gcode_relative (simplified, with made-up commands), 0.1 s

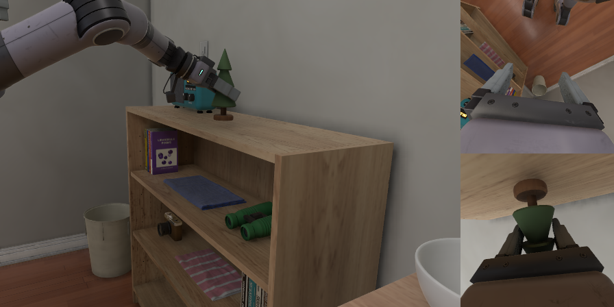R 503 -642 988, 48 -72 -49, 83 56 -1, 59. L 339 -44 1167, 0 0 -100, 0 100 0, 94. Camera -437 -872 1037, 95 23 -21, 24 -97 3

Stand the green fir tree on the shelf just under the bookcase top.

T1 G91 G1 X-24.2 Y4.9 Z1.0 A0.4 B0.1 C-1.7 S56.0
